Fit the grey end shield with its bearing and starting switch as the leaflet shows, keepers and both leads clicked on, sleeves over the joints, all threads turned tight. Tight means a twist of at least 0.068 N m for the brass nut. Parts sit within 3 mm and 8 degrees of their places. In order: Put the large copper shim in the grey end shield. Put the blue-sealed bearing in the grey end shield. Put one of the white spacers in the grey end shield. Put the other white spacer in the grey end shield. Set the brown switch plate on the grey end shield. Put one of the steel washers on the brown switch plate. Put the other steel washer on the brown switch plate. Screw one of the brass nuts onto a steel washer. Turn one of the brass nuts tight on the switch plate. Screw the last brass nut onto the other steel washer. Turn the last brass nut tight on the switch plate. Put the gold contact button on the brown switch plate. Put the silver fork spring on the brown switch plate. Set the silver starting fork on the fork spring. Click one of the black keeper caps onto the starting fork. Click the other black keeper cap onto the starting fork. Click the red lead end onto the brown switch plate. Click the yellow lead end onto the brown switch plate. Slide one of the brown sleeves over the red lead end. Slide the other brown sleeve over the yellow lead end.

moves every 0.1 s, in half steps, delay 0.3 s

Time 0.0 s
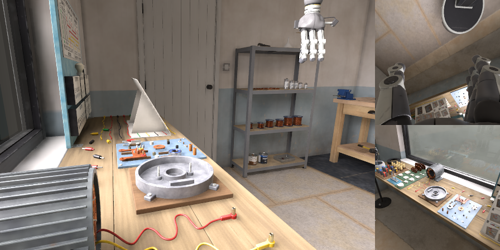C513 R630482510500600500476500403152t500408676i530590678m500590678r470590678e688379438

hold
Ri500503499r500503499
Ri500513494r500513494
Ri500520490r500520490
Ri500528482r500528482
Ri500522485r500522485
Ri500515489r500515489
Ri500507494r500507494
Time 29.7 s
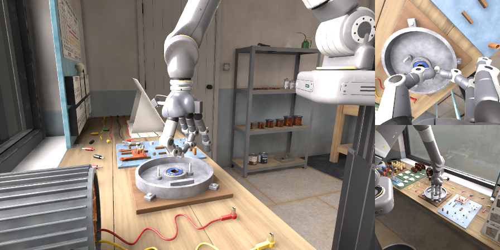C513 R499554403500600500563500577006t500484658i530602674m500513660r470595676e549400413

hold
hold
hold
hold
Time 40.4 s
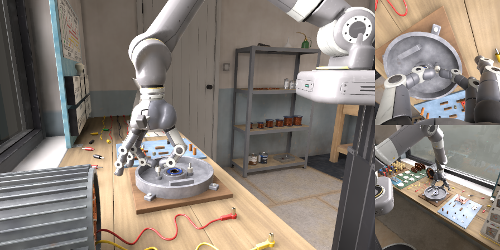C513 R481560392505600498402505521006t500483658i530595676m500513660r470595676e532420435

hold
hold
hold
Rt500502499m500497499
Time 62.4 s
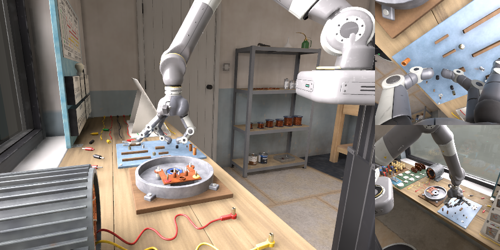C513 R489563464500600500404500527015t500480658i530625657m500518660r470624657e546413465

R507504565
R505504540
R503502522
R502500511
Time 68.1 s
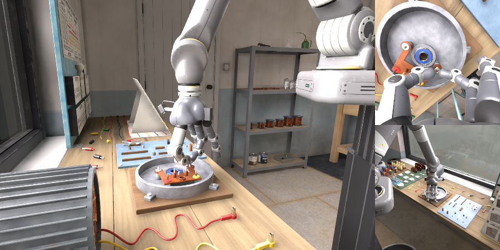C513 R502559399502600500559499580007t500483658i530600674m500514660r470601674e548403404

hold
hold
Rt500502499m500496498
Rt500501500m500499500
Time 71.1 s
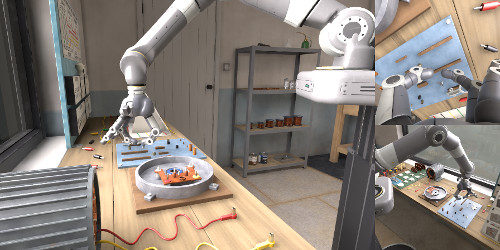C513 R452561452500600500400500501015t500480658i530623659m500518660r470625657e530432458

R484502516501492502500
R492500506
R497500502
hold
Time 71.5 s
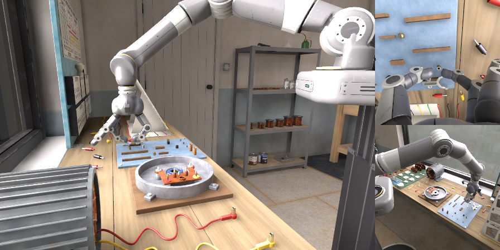C513 R446562460501600500402501481015t500480658i530623659m500518660r470625657e528440461

hold
R500502500t500501500i500502498m500499500
R502512499500508500500t500502499m500497498
R502524499500514500500t500505498i500499501m500492496r500497503
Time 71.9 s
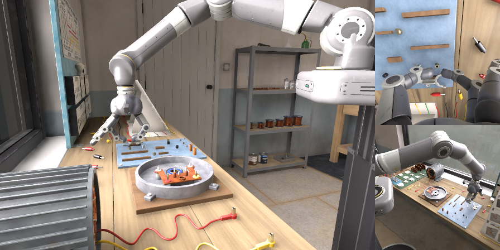C513 R445562460500600500402500481015t500480658i530623659m500518660r470625657e528440461

R502526499500510500500t500502499i500502498m500497498r500499500
R500520500t500505498i500499500m500493497r500497503
R500510500t500500501i500503497m500500501r500501499
Rt500503499i500501499m500496499r500496503
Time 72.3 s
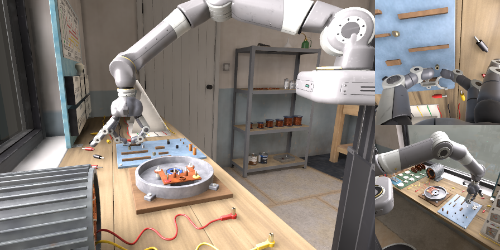C513 R445566460501600500401501488007t500483657i530622660m500513658r470623659e527442460

Rt500498501i500505496m500504503r500502498
Ri500505496
Rt500503501i500505495m500499502
Rt500505501
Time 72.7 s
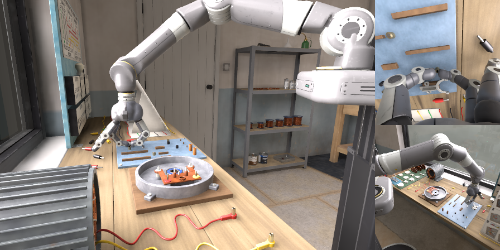C513 R445568460500600500401500488003t500484657i530619662m500511657r470621660e527443460

Ri500502498m500496501
Rt500505500m500496501
Rt500500499m500500501
Rt500501499i500496504m500500499r500496504
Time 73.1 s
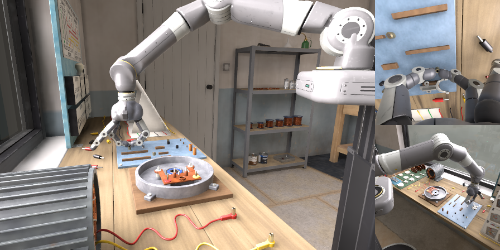C513 R445567460500600500401500488001t500486658i530624658m500510659r470624657e527443460

Ri500493506m500500499r500493506
Rt500502499i500493506m500498499
Rm500498500r500495504
R500496500i500495504r500495504
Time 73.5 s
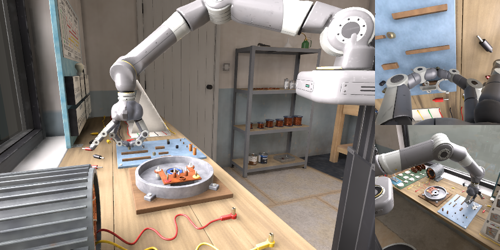C513 R445567460500600500401500488000t500487658i530624658m500509659r470623658e527443460

R499490498r500495504
R503478493500494500500i500496503
R509466482500482500500r500498501
R525464454500458500500
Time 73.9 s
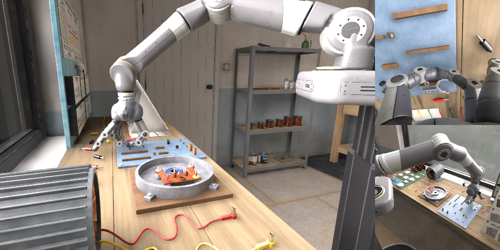C513 R445567460500600500401500488000t500488658i530616664m500508659r470616664e527442460

R538470431500434500500i500499501
R543476421500418500500i500499501r500498501
R540480423500410500500i500499500e516466499
R539484428499408498500i500502498e513476501
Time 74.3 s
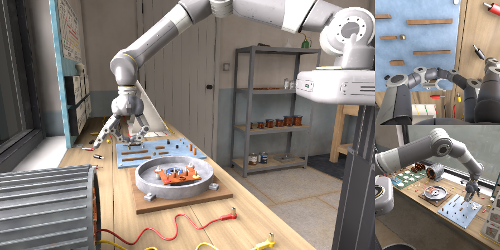C513 R449560453500600500406500465000t500488658i530614666m500508659r470613666e530433459

R536486432501410497500i500501499e509482499
R533486434502410499500i500498501e507484496
R533486437500408500500
R534486439499410498500
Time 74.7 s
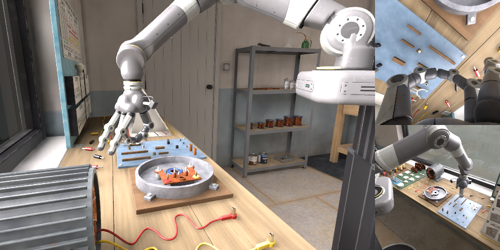C513 R459556434500600500459500409000t500488658i530614666m500508659r470611667e534426459

R534486439499410498500
R534484436500410500500
R535484433500410500500
R535484431502408499500
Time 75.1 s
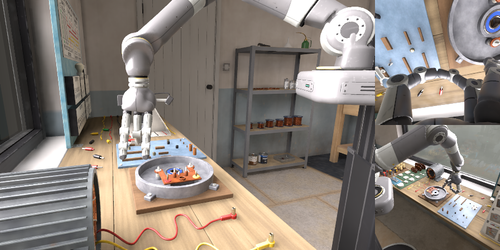C513 R465553422500600500520500402000t500488658i530611668m500508659r470611667e535423457

R538486427502410499500e498496489
R540490423499414498500e497498488
R541496424499420498500e494500480
R530512444500440500500
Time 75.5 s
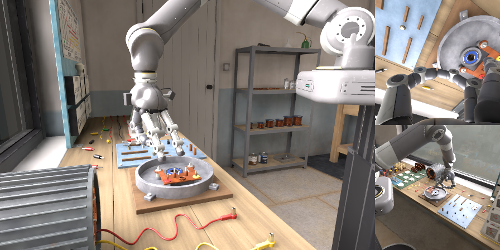C513 R474549404499600501584501446000t500488658i530610668m500508659r470611667e536420455

R518528469500462500500
R507526488499482498500
R502516499
R500506500500500500500
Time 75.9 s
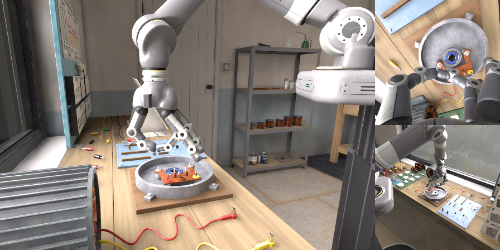C513 R481552392499600501600501491000t500488658i530610668m500508659r470611667e533422451

hold
hold
hold
hold
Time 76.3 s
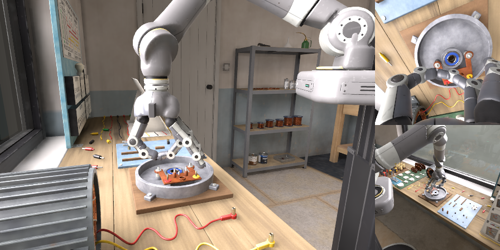C513 R481554392500600501600500493000t500488658i530610668m500508659r470611667e532423450

R493494512500512500500i500501499m500499500r500501500
R486490526500526500500t500498500i500507496m500502501r500506496
R476494550498548501500t500496500i500512492m500506501r500511491
R464502568498568501500t500495500i500512491m500507501r500512490
R460508573500580500500
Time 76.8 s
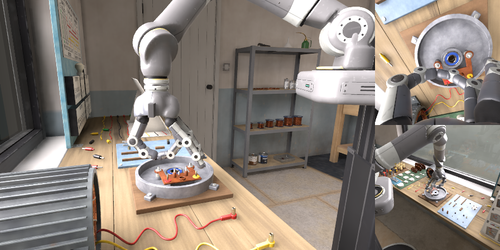C513 R480553394500600501599500483000t500487658i530613666m500509659r470613666e533423451

R461512572500588500500e499512520
R465512567500590500500
R467510566500590500500
R466510561500590500500
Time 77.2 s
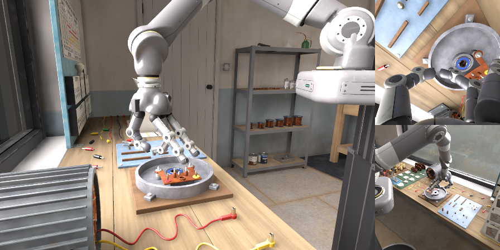C513 R473554408500600500578500437009t500483658i530623658m500515660r470624657e534424456

R468508557500590500500
R470508559500590500500
R468508560501590502500
R468510560501590502500e494516506
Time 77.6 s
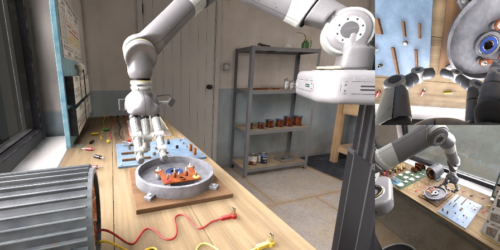C513 R465556422500600500518500402010t500483658i530623658m500516660r470625657e533426457

R468510560500590500500
R467510566500590500500
R462510569501588502500
R461512572501584502500
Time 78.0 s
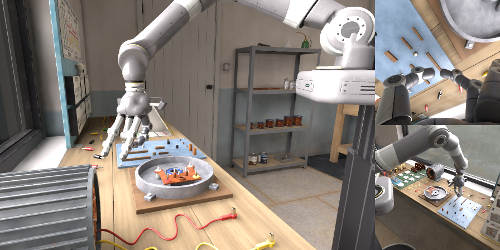C513 R458558435500600500450500414010t500483658i530623658m500516660r470625657e532429459

R462512573500578500500
R468510560500556500500
R477506544501534502500
R486504526501516502500
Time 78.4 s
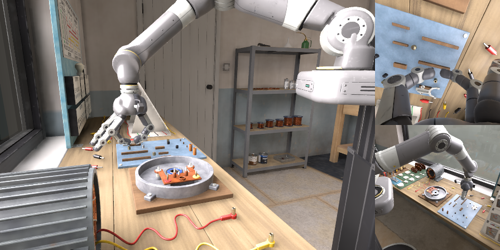C513 R449561451500600500407501464010t500483658i530623658m500516660r470625657e529436459

R494502513
hold
R498500501
hold
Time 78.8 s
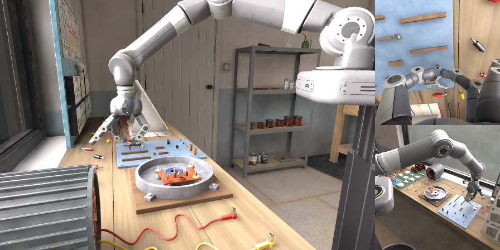C513 R445562459500600500401500487010t500483658i530623658m500516660r470625657e528440460

hold
R500512500500502500500
R498524501500504500500
R498526501500504500500
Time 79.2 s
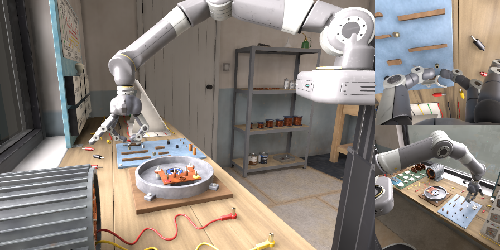C513 R444562460500600500401500487010t500483658i530623658m500516660r470625657e528440460

R500520500
R502512499
hold
hold
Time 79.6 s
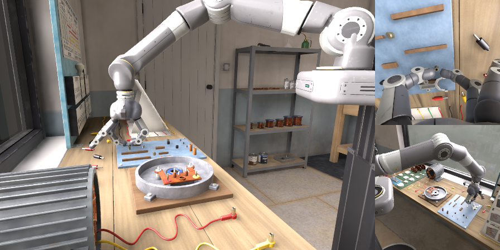C513 R445568460500600500401501489010t500483658i530623658m500516660r470625657e527444460

hold
Rt500505500m500495500
Rt500506500
Rm500495500
Rt500504500m500495500
Rt500500499m500497498r500499501
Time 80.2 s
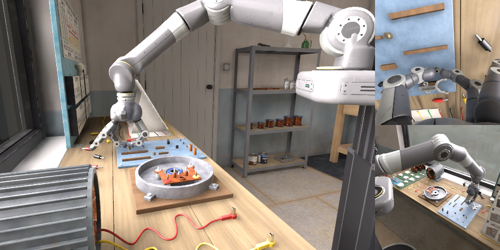C513 R444568460500600500401500489006t500484658i530623658m500514660r470625657e526444460

Rt500501498i500498502m500496497r500495504
Ri500496503r500494505
Ri500495504m500497498r500493506
Ri500496503r500494505
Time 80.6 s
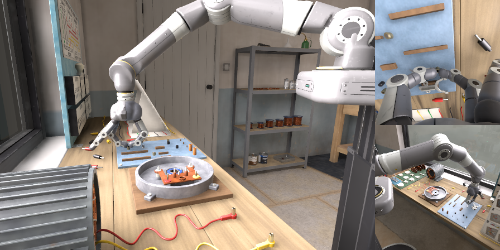C513 R444568460500600500401500489002t500486659i530623658m500512661r470624657e527444460

R500496500i500494504r500494505
R502490499i500494504r500494505
R504476492500494500500i500494504r500495503
R509464482500482500500e513470506
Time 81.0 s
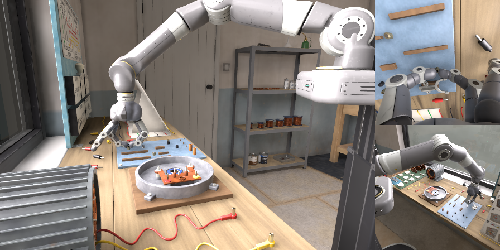C513 R444568460500600500401500489003t500486658i530618662m500512660r470617663e527444460

R523464456500456500500
R538472431500432500500
R543478421500418500500
R543480423500412500500
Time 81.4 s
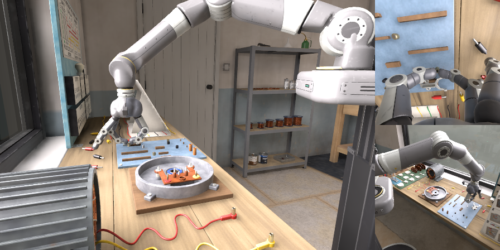C513 R446562457500600500402500478003t500486658i530612667m500512660r470610668e529437460

R539482428501408497500
R536484432501408497500
R535486433499410498500
R534486436499410498500e508486502
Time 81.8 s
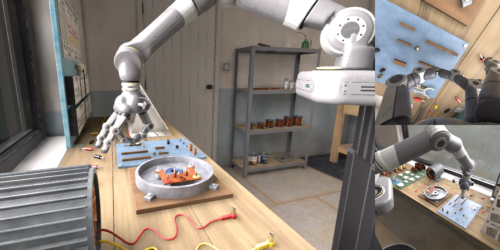C513 R455557440499600500436500424003t500486658i530612667m500512660r470611667e533428458

R535486438500408500500e507490503
R534486439500408500500
R533486437500410500500
R534486436502410499500
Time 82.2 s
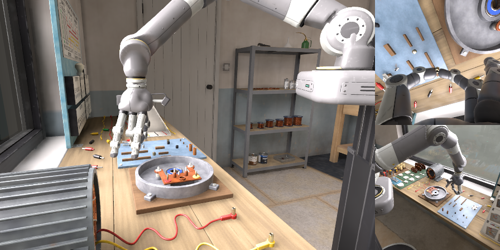C513 R463554425500600500502500400003t500486658i530612667m500512660r470611667e535424458

R536486432501408497500
R540484427499410498500
R543488423499414498500
R543496423500420500500e492500481
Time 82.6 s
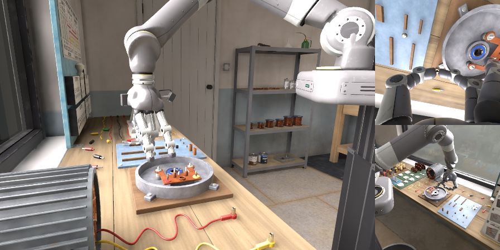C513 R471551411499600501567501426003t500486658i530612667m500512660r470611667e535421455

R530512444500440500500e487512487
R517528467499462498500
R507526488499482498500
R501516497
